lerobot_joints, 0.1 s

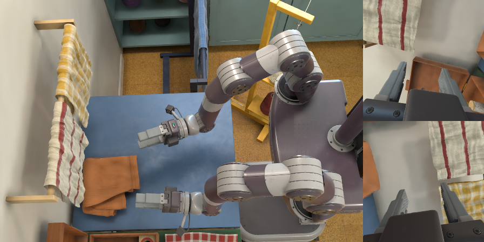R joints -14 26 74 68 -5 -86 -92, 574 -40 1014, 94 32 14, -15 1 99, 60. L joints -3 32 62 82 1 -94 -90, 579 162 1018, 99 -5 16, 16 -1 -99, 60. Torso joints 738. Base. Camera 399 440 2246, 3 -40 -91, -100 3 -5
{"right_j1.pos": -14.2, "right_j2.pos": 26.4, "right_j3.pos": 73.6, "right_j4.pos": 67.6, "right_j5.pos": -4.8, "right_j6.pos": -85.5, "right_j7.pos": -92.1, "right_grip.pos": 64, "left_j1.pos": -3.3, "left_j2.pos": 31.9, "left_j3.pos": 61.8, "left_j4.pos": 81.5, "left_j5.pos": 0.6, "left_j6.pos": -94.4, "left_j7.pos": -90.2, "left_grip.pos": 64, "t1.pos": 737.8, "forward.pos": 0.0, "left.pos": 0.0, "turn_left.pos": 0.0}

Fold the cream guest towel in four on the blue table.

{"right_j1.pos": -13.8, "right_j2.pos": 29.8, "right_j3.pos": 72.6, "right_j4.pos": 63.1, "right_j5.pos": -5.9, "right_j6.pos": -89.2, "right_j7.pos": -93.5, "right_grip.pos": 64, "left_j1.pos": -3.1, "left_j2.pos": 35.0, "left_j3.pos": 61.5, "left_j4.pos": 76.9, "left_j5.pos": 1.9, "left_j6.pos": -98.9, "left_j7.pos": -90.2, "left_grip.pos": 64, "t1.pos": 737.8, "forward.pos": -0.1, "left.pos": 0.0, "turn_left.pos": 0.0}
